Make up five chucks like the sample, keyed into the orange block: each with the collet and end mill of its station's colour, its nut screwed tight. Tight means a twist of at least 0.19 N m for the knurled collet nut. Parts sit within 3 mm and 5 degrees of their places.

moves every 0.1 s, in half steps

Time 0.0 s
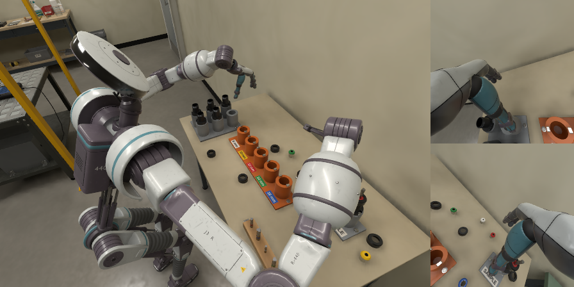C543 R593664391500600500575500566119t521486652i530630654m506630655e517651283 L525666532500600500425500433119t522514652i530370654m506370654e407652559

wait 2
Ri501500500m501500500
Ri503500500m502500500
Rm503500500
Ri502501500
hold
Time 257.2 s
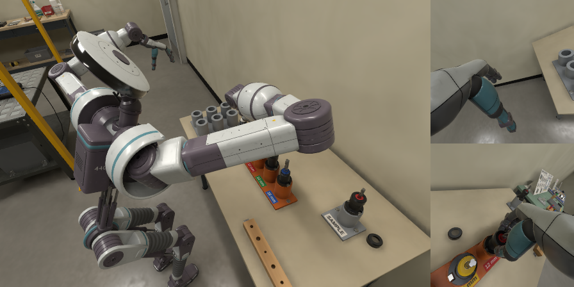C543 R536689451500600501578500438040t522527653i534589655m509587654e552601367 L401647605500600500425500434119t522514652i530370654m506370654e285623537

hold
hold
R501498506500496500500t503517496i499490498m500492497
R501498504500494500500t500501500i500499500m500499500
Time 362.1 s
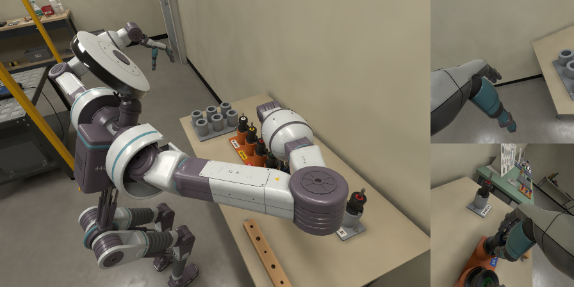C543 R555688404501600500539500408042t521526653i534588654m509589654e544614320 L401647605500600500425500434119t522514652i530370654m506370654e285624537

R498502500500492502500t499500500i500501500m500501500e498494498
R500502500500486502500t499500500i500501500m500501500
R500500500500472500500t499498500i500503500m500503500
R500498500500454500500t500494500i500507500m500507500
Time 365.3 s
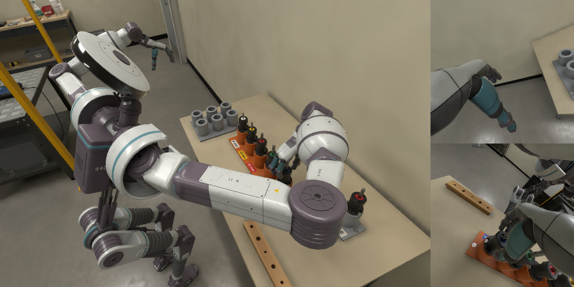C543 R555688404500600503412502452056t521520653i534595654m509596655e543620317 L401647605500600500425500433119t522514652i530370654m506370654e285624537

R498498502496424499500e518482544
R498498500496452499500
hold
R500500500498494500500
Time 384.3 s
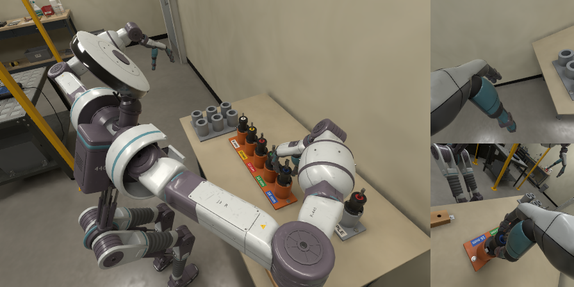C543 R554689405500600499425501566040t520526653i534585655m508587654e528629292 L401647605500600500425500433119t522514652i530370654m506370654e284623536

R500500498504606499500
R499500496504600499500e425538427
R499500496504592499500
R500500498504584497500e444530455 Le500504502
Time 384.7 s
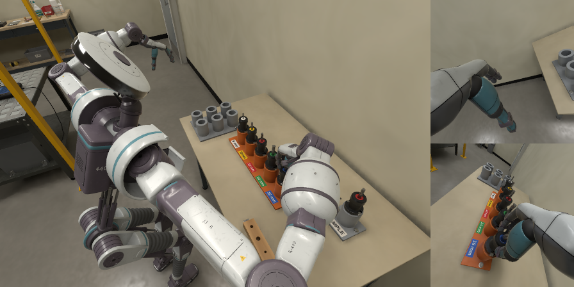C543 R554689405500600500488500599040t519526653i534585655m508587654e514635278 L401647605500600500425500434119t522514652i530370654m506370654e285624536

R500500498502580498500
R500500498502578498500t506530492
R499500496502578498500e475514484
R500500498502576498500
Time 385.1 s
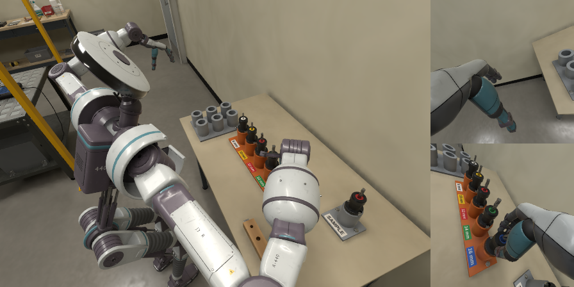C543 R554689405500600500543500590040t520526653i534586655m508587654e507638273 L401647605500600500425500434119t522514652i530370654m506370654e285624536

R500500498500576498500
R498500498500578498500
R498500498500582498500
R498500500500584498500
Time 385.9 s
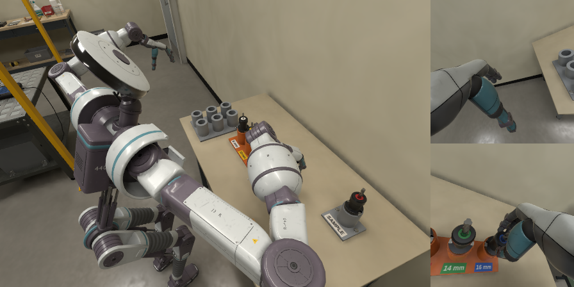C543 R554689405500600503600500495039t518527653i535585655m508587654e525630289 L401647606500600500425500433119t522514652i530370654m506370654e285623536

R498498500496550501500e551470564 Le500500498
R498498498496540501500t509529492i497483495
R498498498496534501500
R498498498496530501500t514529493i496484495
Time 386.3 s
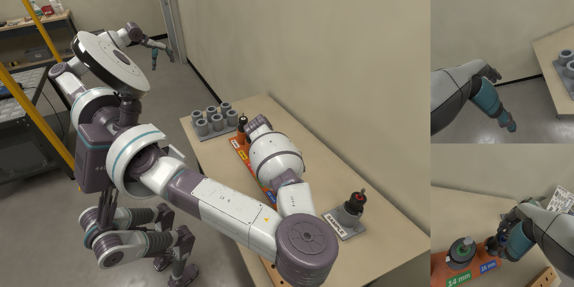C543 R554689405501600502594500466038t513528652i536584655m509588655e533626299 L401647606500600500425500433119t522514652i530370654m506370654e285623536

R495498497498526500500t516529493m499482494
R495498495498522500500
R495498495498516500500t518529492
hold
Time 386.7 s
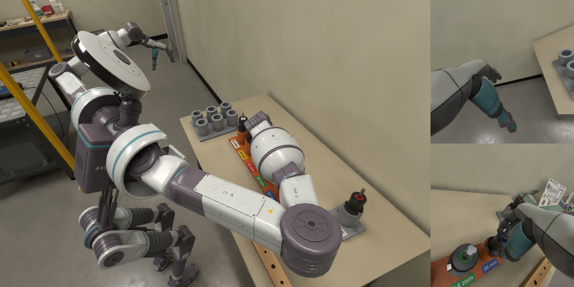C543 R555689405501600501589500455038t513528652i536584654m509589655e535625303 L401647606500600500425500433119t522514652i530370654m506370654e285623536

Rt520529492
hold
Rt514523495i496488496m499485495
Rt505508499i498496499m500495499
R497496494t499500500i500501500m500500501
Rt500499500m499500500
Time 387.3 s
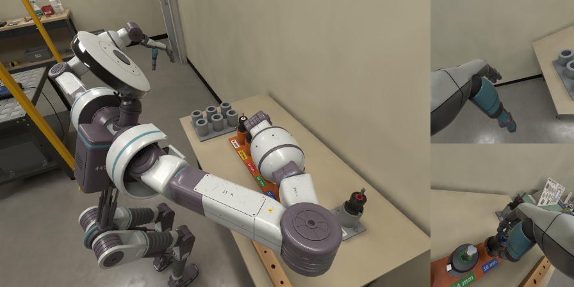C543 R554689405501600501589500454042t513526652i537586655m509591656e536624303 L401647606500600500425500434119t522514652i530370654m506370654e285623536

R497492494m500500499
R497472496t500499500i499499500m500501499
R498448498t500497500i499501500m500503500
R498422500t502494500i499507499m500506500
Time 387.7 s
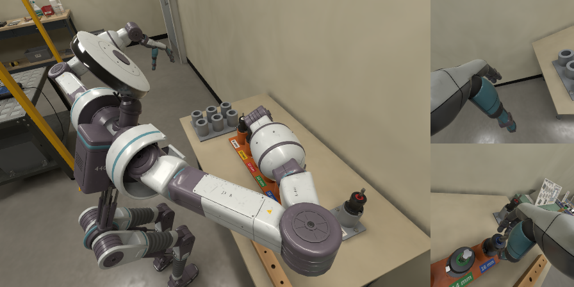C543 R554683404501600501588500453044t513525652i536587655m509592655e535623303 L401647605500600500425500434119t522514652i530370654m506370654e285623536

R500408500t505492501i499511500m500508500e498474500
R500404500t506491501i498512500m500509500e499468504
R502408500t505492500i498510500m500508499e499466504
R502414489498496502500t503495500m500504499e491472495
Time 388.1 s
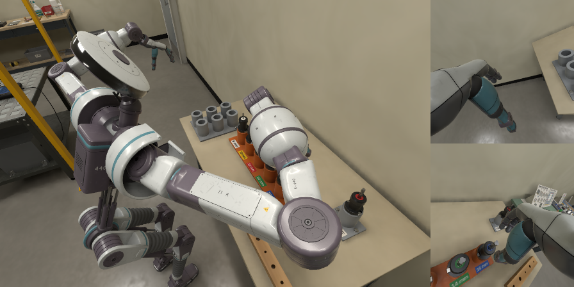C543 R554662404501600501588500453068t520514653i534602655m509603654e535618303 L401647605500600500425500434119t522514652i530370654m506370654e285623536

R505420481498492502500t502498500e482474479
R508428464500486500500e469490461
R513434445500478500500
R514444429500472500500
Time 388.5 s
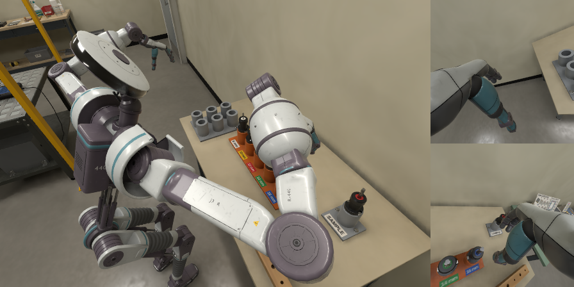C543 R556647395500600501593500464070t521513653i534603654m509603654e529617295 L401647606500600500425500434119t522514652i530370654m506370654e285623536

R517456418500470500500
R517466420500470500500
R514476437500476500500e451554447 Le500500498
R509484458500484498500e464528466 Le500500498
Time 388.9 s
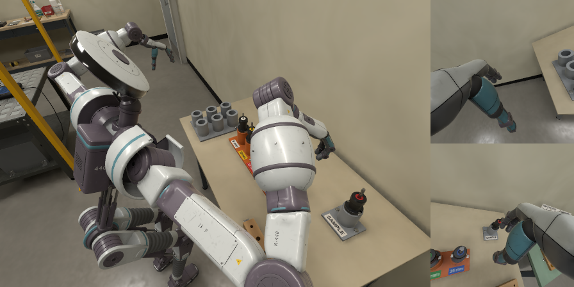C543 R559640381500600501599500483070t521513653i534603654m509603654e517630281 L401647605500600500425500434119t522514652i530370654m506370654e285623536

R505494481
R501498496500498500500
hold
hold
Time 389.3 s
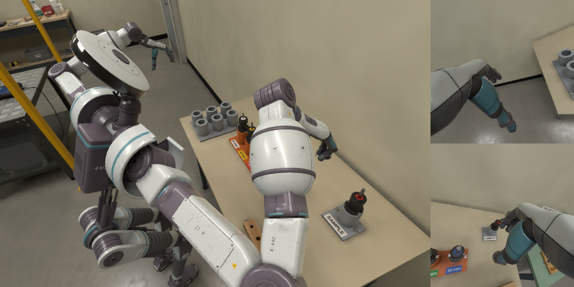C543 R559639379500600501599500485070t521513653i534603654m509603654e515632279 L401647605500600500425500434119t522514652i530370654m506370654e285623536

hold
hold
hold
hold
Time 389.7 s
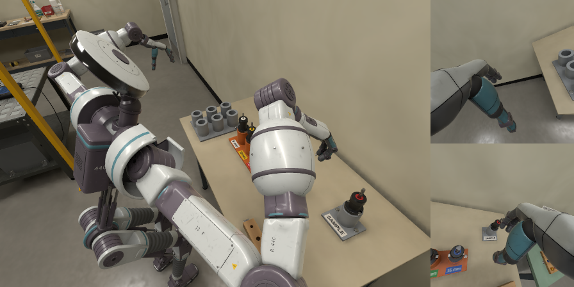C543 R559639379500600501599500485070t521513653i534603654m509603654e515632279 L401647605500600500425500434119t522514652i530370654m506370654e285623536

hold
hold
hold
hold
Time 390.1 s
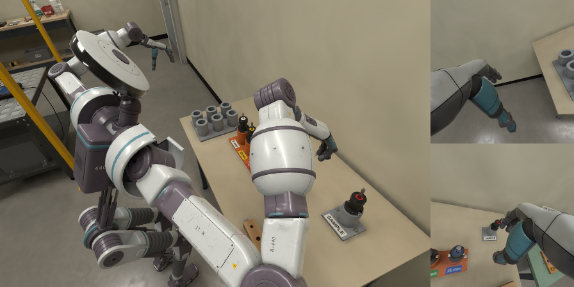C543 R559639379500600501599500485070t521513653i534603654m509603654e515632279 L401647605500600500425500434119t522514652i530370654m506370654e285623536

done
